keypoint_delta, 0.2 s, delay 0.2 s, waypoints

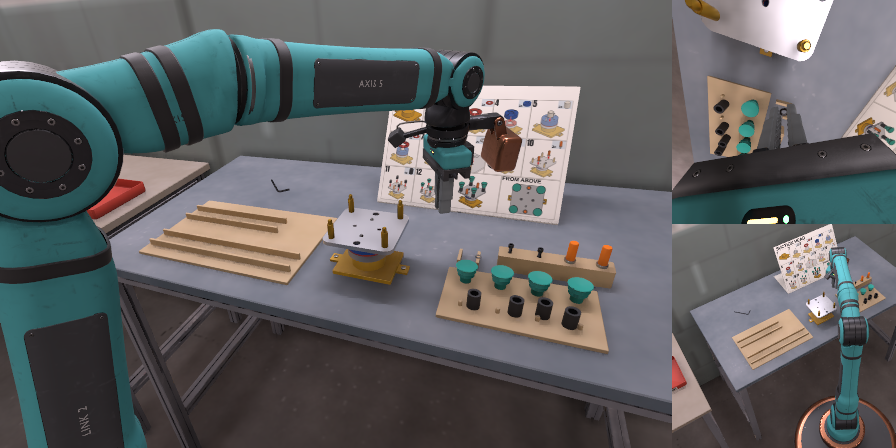R 170 365 666, 0 100 0, -13 0 99, 10. Camera 1315, -4 51 86, 100 8 0

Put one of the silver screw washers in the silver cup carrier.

R371469509499500510501500490
